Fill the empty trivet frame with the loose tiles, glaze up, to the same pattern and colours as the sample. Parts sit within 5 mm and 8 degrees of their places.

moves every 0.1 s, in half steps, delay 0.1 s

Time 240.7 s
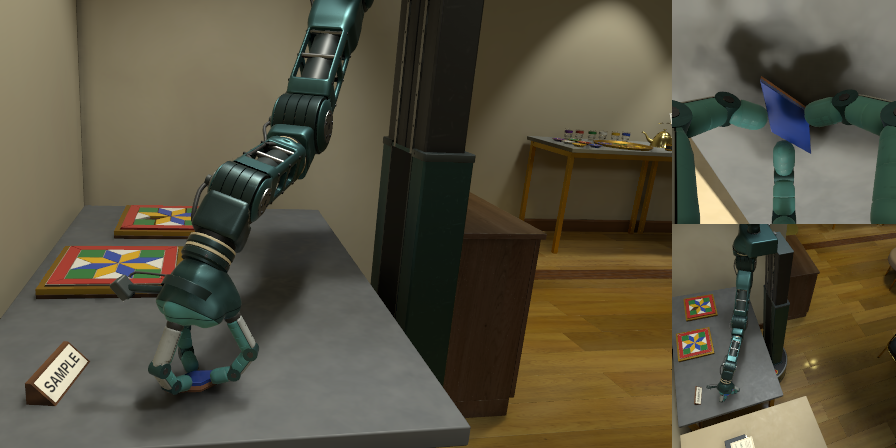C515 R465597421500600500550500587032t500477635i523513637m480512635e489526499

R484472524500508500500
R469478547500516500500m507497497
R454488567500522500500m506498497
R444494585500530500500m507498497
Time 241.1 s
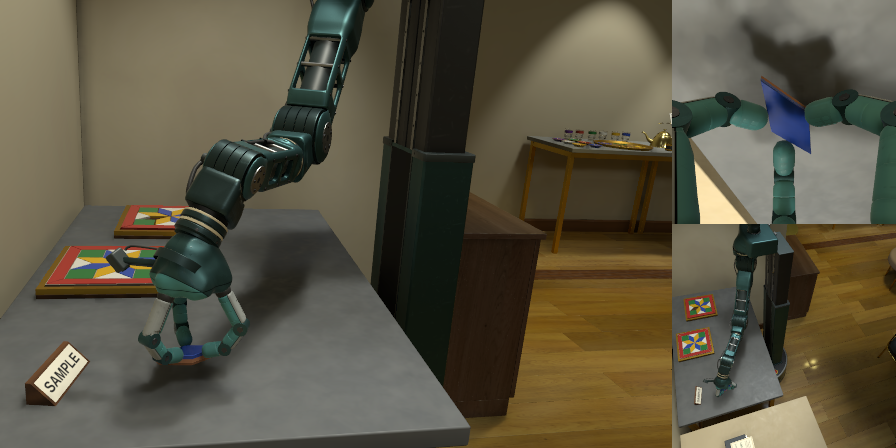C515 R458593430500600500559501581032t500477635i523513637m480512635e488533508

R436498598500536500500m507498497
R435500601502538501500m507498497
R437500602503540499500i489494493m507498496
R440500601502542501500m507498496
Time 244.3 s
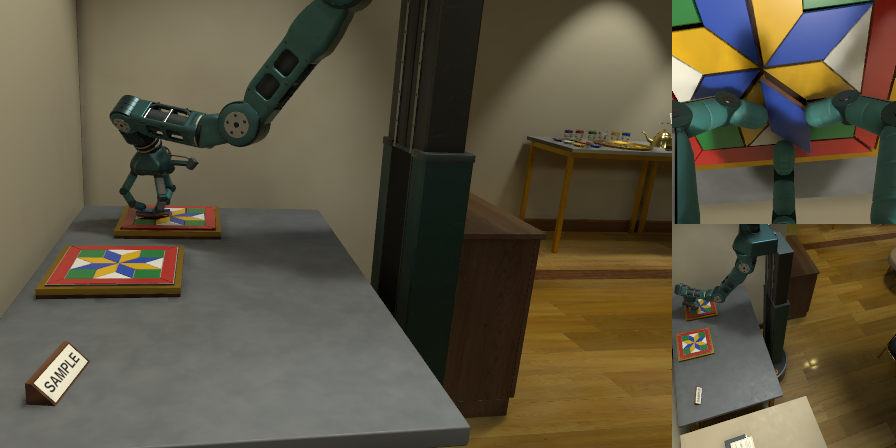C515 R400594598500600500457500410033t500476636i523513636m480512636e456535567

Rt500501499i490494494m504501498
Rm505501498
Rm505501498
R502502501500504500500i491495494m505501498
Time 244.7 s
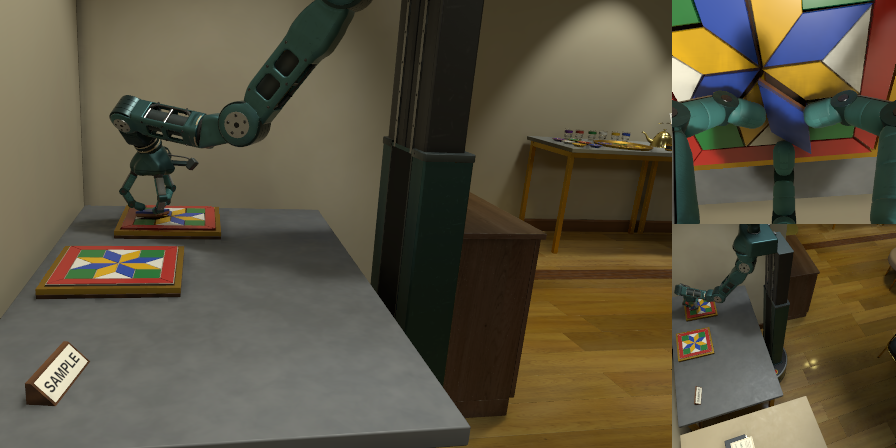C515 R399594598500600500458500409033t500475636i522513636m479512636e456535567

R502504501500508500500m505501498
R500506500m505501498
R500508500i492495495m505501498
R500510500m505501498
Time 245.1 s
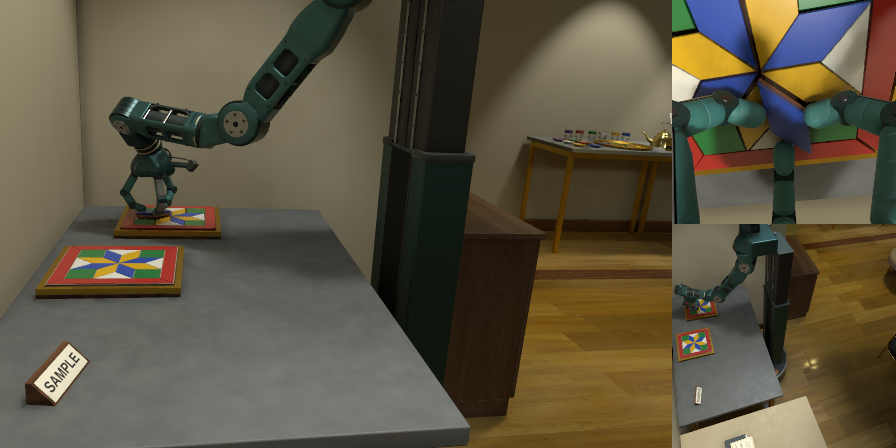C515 R400596598500600500454500411033t500475636i522513636m479512636e456534567

R500512500i492495495m505501498
R500510500m505501498
R500508500m505501498
Ri492495495m505501498
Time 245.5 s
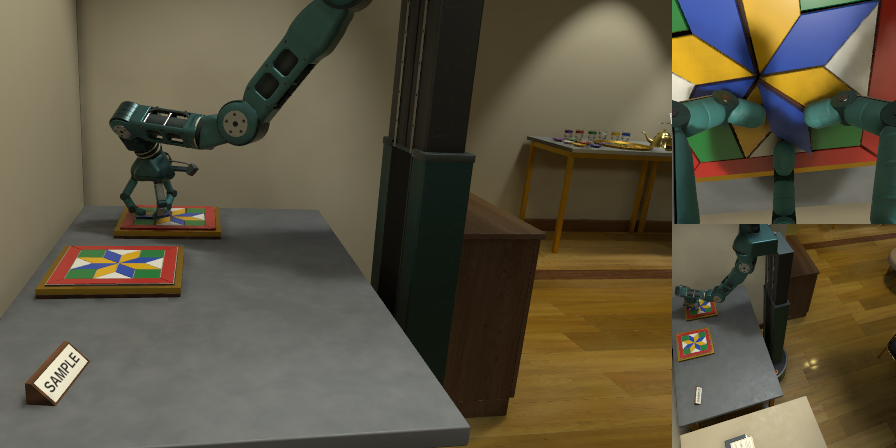C515 R400598598500600500454500411033t500475636i522513636m479512636e456534567

Ri492495495m505501498
Ri492495495m505501498
Ri492495495m505501498
Ri494496496m504501498
Rt500501500i498499499m501500500
Rt500499500i501500500m499500500
Rt500498500i501501500m499501500
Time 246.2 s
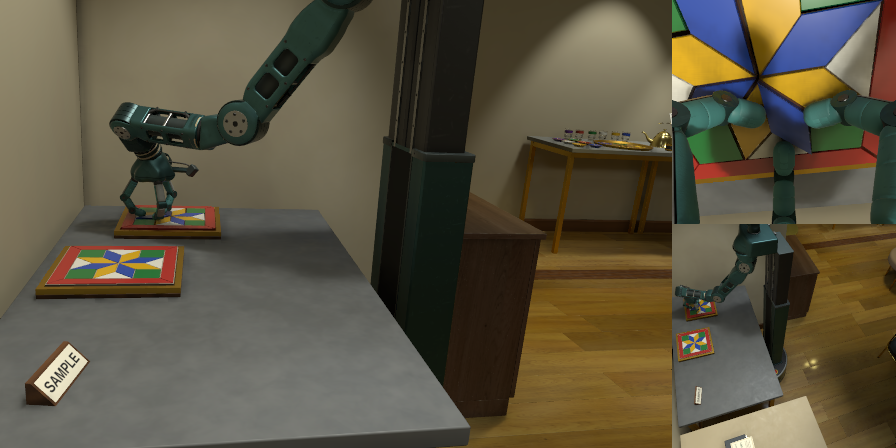C515 R400598598500600500454500411033t500475636i522513636m479512636e456534567

Rt500497500i502501500m498501500
Rt500494500i505503501m494503500
Ri504502500
Rt500497500
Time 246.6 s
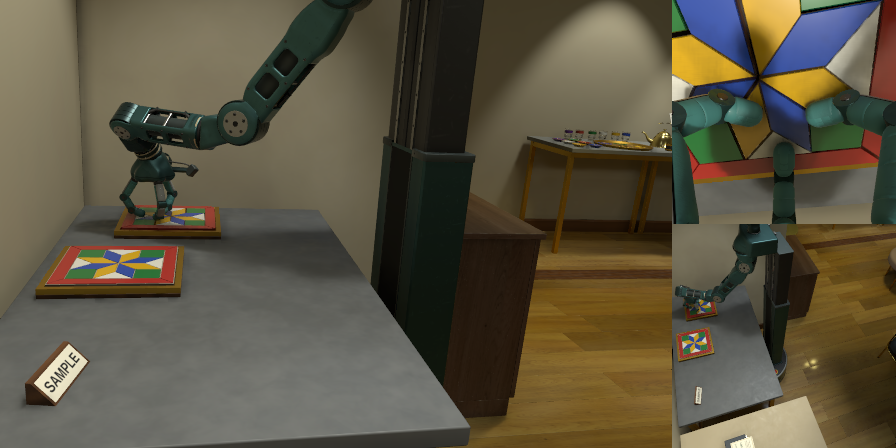C515 R400598598500600500454500411042t500470636i526515636m475514636e456534567

hold
hold
R502486501t500498503i503502504m497502504
R508468502t500494508i505503509m494503509
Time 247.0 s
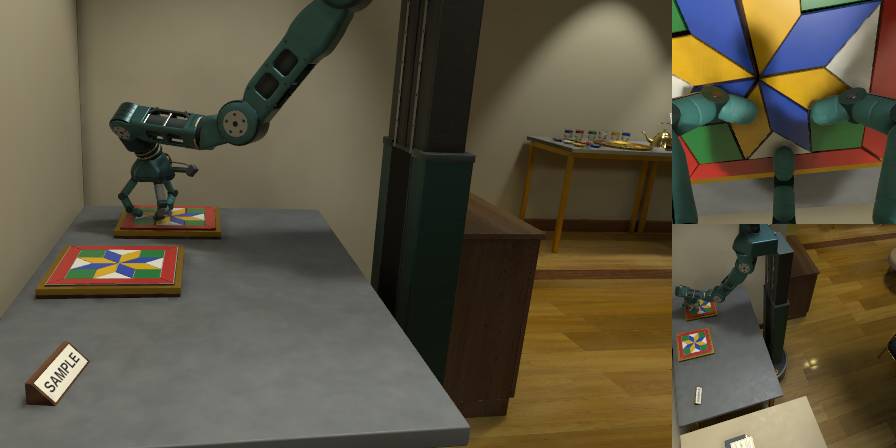C515 R400596599500600500454500411050t500467638i529517638m471517639e456534567

R519440508500496500500t500487515i511506515m489506514
R533414516501490498500t500483512i511506510m489506510
R554400529501482498500t500482507i516509507m484509507
R576398540500476500500t500484502i517510503m484509503
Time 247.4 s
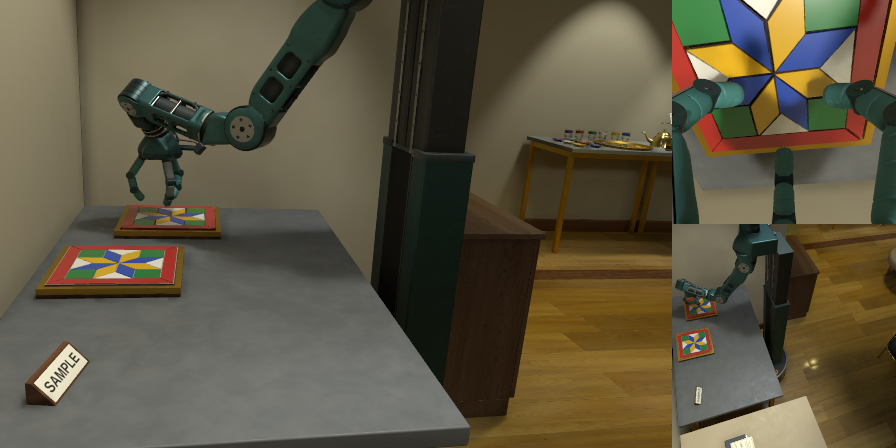C515 R407580602500600500461500408082t500449653i542524651m458524651e462538568

R595406550500472500500t500483499i518510501m483510501
R608422557501468498500t500482499i516509500m484509500
R608448556501468498500t500481500i516509500m484509500
R599470552501470498500t500484501i515508500m485509500
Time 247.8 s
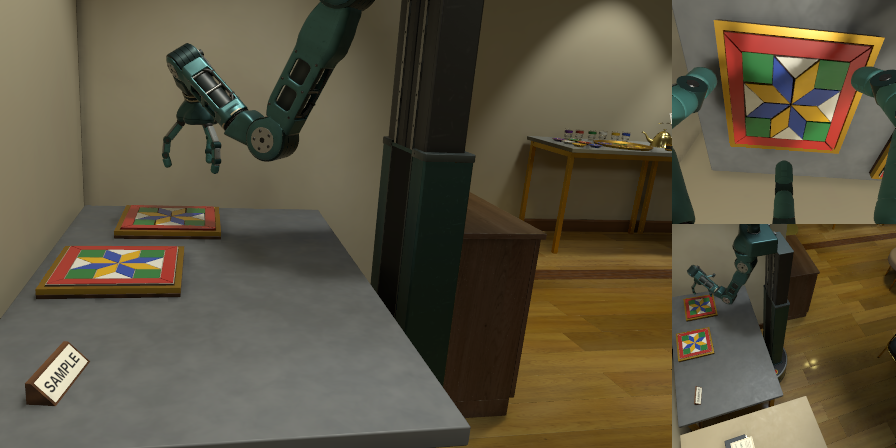C515 R429563614499600500483500401130t500426653i564537653m437537653e474543571

R574486538501476498500t500490500
R547494525501486498500t500497500
R521498513501494498500t500498500
hold
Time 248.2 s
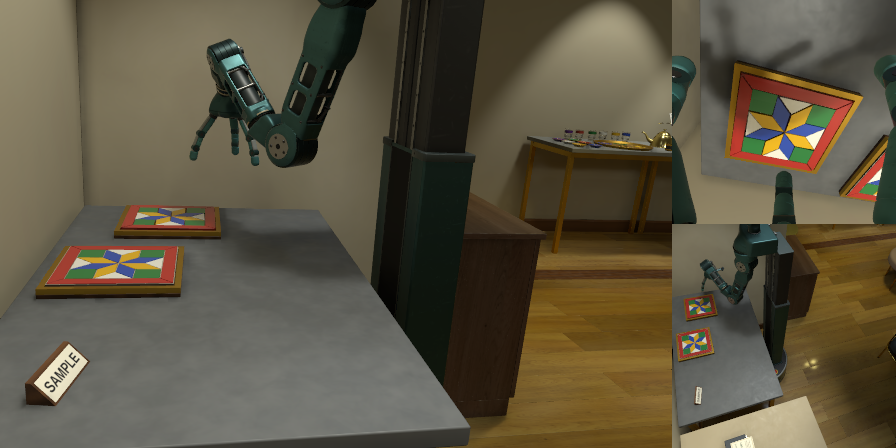C515 R440561620500600500496500400148t500416653i573542653m427542653e481545572

hold
hold
hold
hold
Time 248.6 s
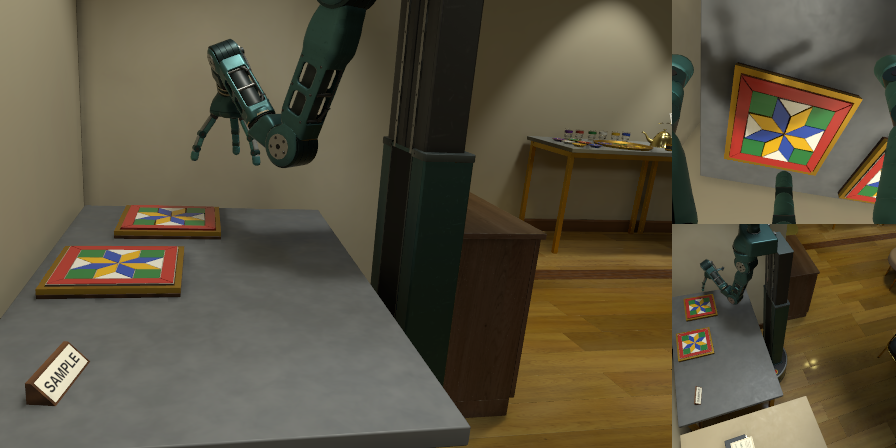C515 R440561620500600500496500400148t500415653i573542653m427542653e481545572

hold
hold
hold
hold
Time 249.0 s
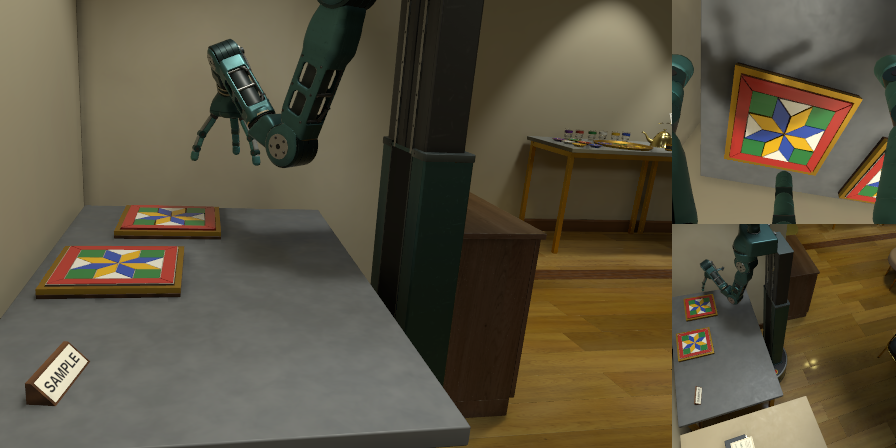C515 R440561620500600500496500400148t500415653i573542653m427542653e481545572

hold
hold
hold
hold
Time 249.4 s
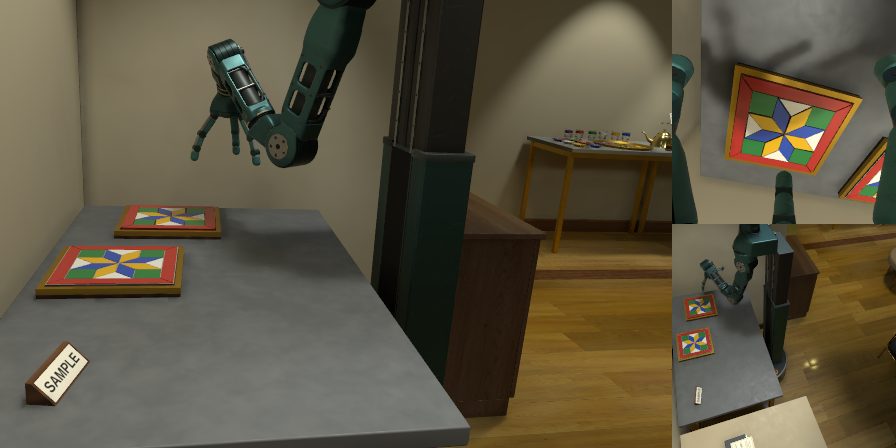C515 R440561620500600500496500400148t500415653i573542653m427542653e481545572

done
